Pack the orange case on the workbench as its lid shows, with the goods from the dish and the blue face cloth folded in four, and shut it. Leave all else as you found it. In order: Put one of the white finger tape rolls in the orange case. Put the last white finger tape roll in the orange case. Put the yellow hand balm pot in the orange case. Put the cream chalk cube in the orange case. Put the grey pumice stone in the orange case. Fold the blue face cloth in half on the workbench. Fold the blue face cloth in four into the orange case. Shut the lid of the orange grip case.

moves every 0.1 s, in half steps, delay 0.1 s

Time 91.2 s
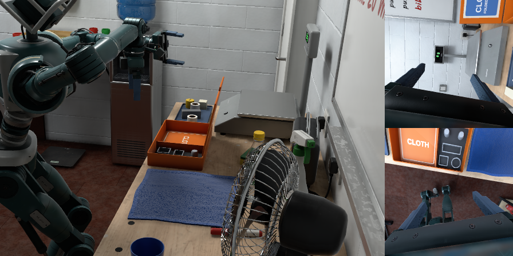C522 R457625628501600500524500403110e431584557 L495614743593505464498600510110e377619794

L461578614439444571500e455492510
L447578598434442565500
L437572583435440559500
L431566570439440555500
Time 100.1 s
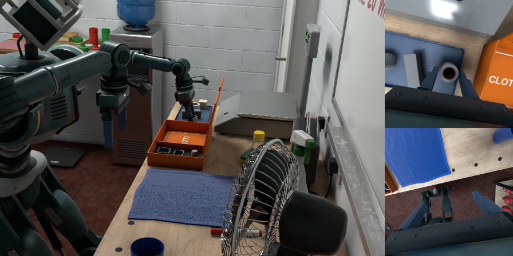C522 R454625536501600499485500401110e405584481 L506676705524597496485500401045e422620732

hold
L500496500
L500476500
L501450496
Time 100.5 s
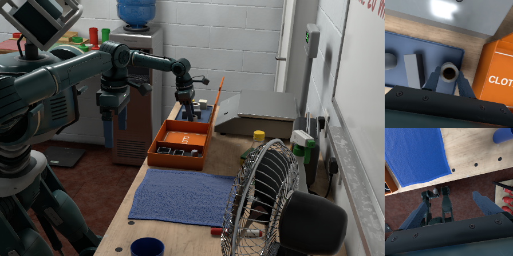C522 R454625536501600499485500401110e405584481 L506675705524597496485500401039e422620732

L500428482
L503422460
L503448427
L503480402e545498481
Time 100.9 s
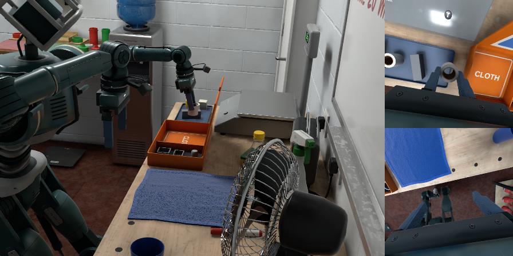C522 R454625536501600499485500401110e405584481 L506661699524597496485500401039e424618732

L503496390e550500476
L504500388e555500471
L502502386
L502500388
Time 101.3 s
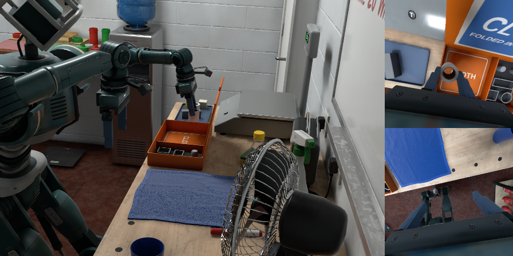C522 R454625536501600499485500401110e405584481 L507660676524597497485500401039e435618726

L503498390
L503498390
L504500388
L503500390e561494433
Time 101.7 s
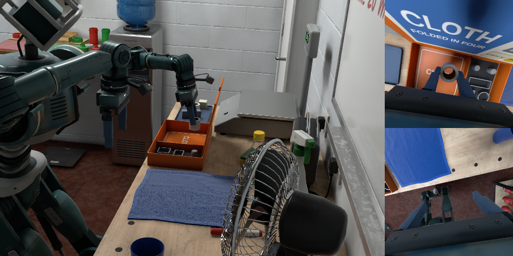C522 R454625536501600499485499401110e405584481 L507660652523597497485500401039e449619716

L503502402
L502504416498500498500
L500514443
L501520465
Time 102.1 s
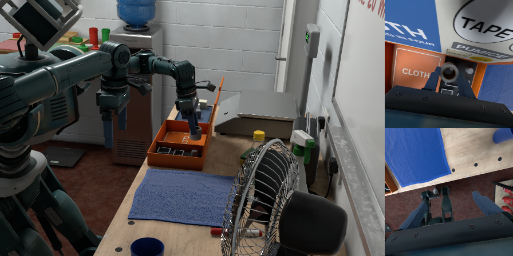C522 R454625536501600499485500401110e405584481 L508660633524597496485500401039e460619702

L501514486
hold
hold
hold
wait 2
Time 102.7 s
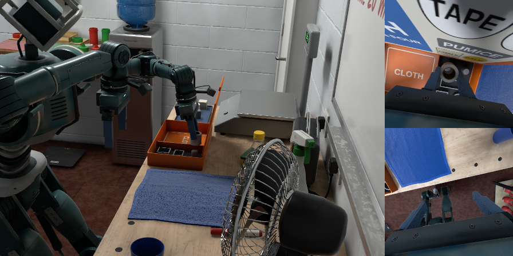C522 R454625536501600499485500401110e405584481 L508663630524597496485500401039e462620699

hold
L498520502
L498538502
L498542500500498502500
L500532500
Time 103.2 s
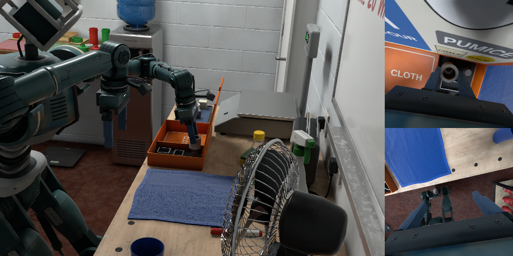C522 R454625536501600499485500401110e405584481 L508668630524597496485500401039e462622699

L500528500500500500500
L500526500
L500524500
L498522500
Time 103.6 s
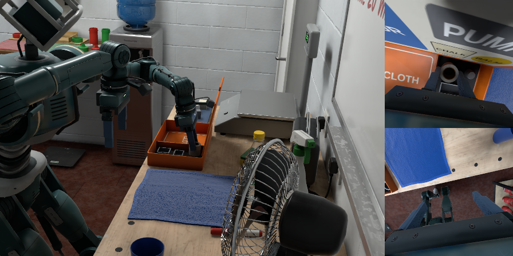C522 R454625536501600499485500401110e405584481 L508674630524597496486500401039e461625700

L500514500
hold
hold
L500500500500500500510
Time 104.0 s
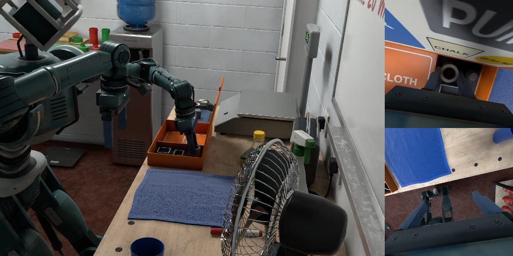C522 R454625536501600499485500401110e405584481 L508676630524597496486500401039e461626700

L500500500500500500505
hold
hold
L500488500
L500468500
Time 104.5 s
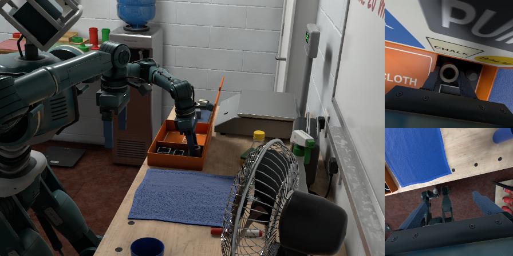C522 R454625536501600499485500401110e405584481 L508676630524597496486500401044e461626700

L501446513
L501438533500498500500
L502448560500494500500e475468542
L500474586500492500500e459478559
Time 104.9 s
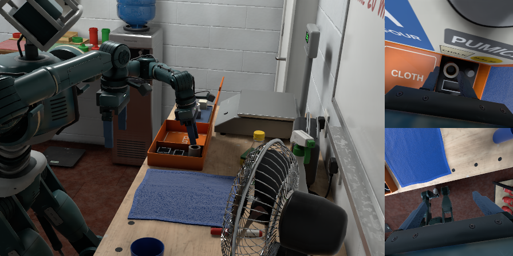C522 R454625536501600499485500401110e405584481 L508667633524597496486500401044e460623702

L501494602500490500511
L502502607502490500500
L501500609502492500500
L501500609500492500500
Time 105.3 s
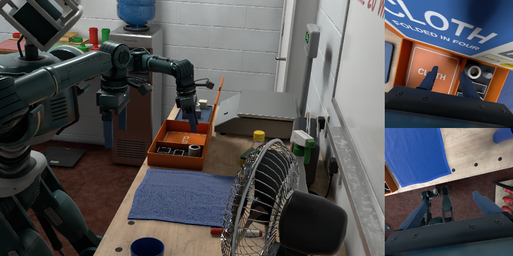C522 R454625536501600499485500401110e405584481 L508663653524597498493500400055e450620714

L501500609500490500500
L502500607500490500500
L501500609502490500500
L502500607502490500500
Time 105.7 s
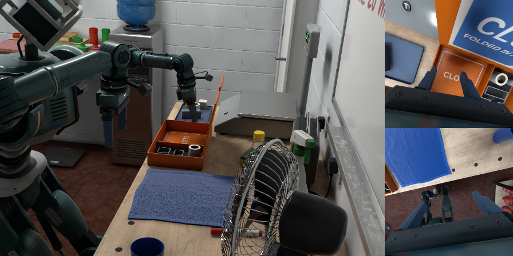C522 R454625536501600500485500401110e405584481 L508663676524597500500500400055e438620725

L502500607500490500500
L501502609500492500500
L501502609500492500500
L501502609502490500500e468490516
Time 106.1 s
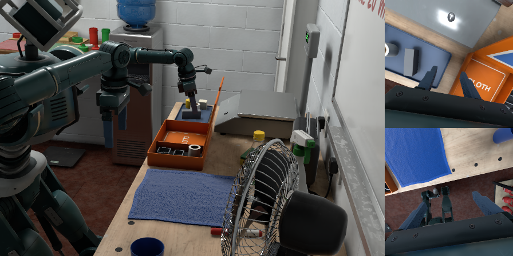C522 R454625536501600499485500401110e405584481 L509663699524597501506500400055e427619730

L502504607502492500500
L502506607
L502510605
L502510605
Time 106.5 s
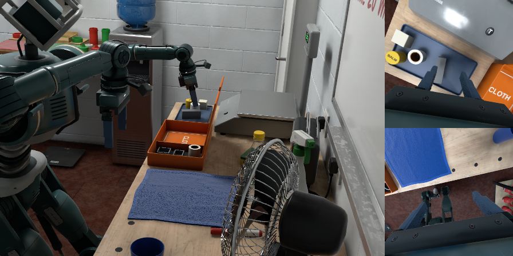C522 R454625536501600500485500401110e405583481 L509664722524597503511500401055e422618732

L501508592
L499506571
L501504543
hold
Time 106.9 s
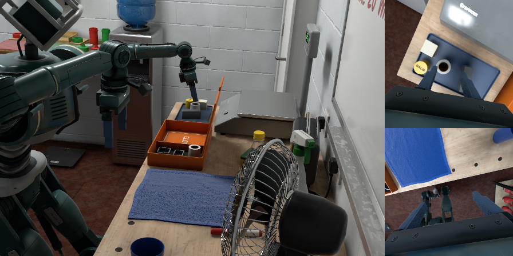C522 R454625536501600499485500401110e405584481 L509666741524597502511500401055e421618733

hold
hold
hold
hold
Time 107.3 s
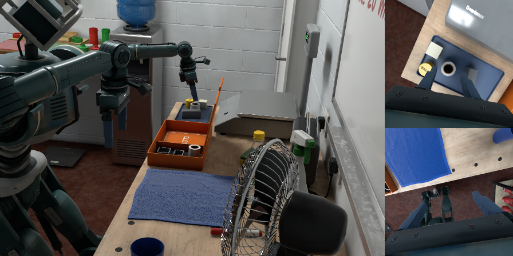C522 R454625536501600499485500401110e405583481 L509666744524597503511500401055e422618732

L500512500500494500500
L500522500500488500500
L502532500500488500500
L502534500500490500500
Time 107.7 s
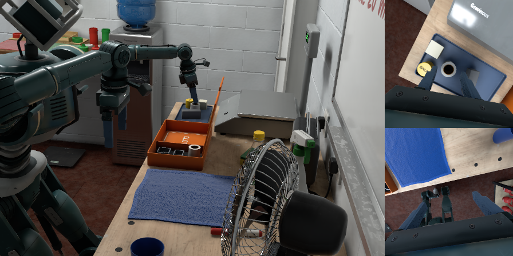C522 R454625536501600499485500401110e405583481 L509669744524597504517500401055e421618732

L500534500
L500528500500498500500
L500516500
L500506500
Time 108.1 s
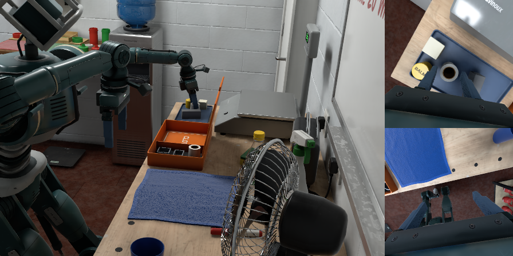C522 R454625536501600499485500401110e405583481 L510676744523597505520500402055e422620732

hold
L500500500500500500480
hold
hold
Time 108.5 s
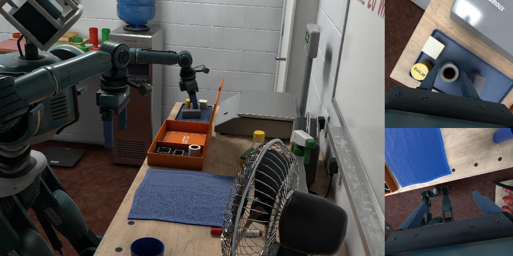C522 R454625536501600499485500401110e405583481 L510676744523597505520500402046e422620732

hold
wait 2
L500496500500500500495
L500476500
L501452496
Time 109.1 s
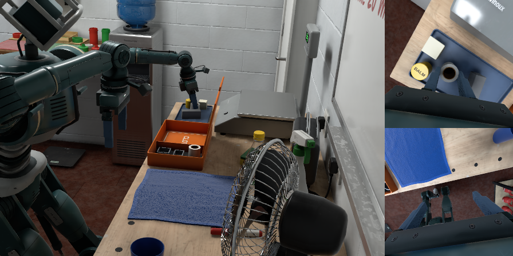C522 R454625536501600499485500401110e405583481 L510676744523597505520500402039e422620732

L499430484
L499422465500502500500
L497446436500506500500
L497478407500508500500
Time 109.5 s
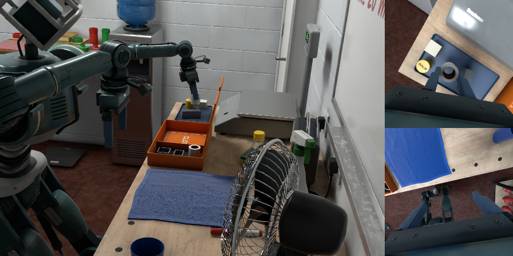C522 R454625536501600499485500401110e405583481 L510665741524597505520500402039e422618732

L498496393498508500500
L497500391498508500500e511496498
L497500391498508502500e517496496
L497500391500508500500e524498493
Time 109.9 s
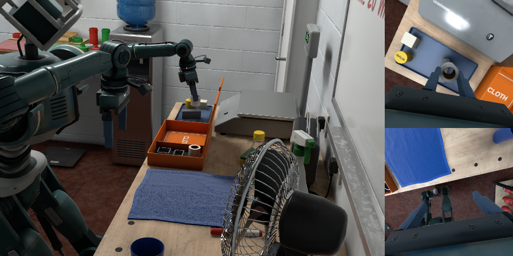C522 R454625536501600499486500401110e405583481 L509660719524597504514500401039e422618732

L497500391500508500500
L496498393498510500500
L496500393498510502500
L496500393500508502500
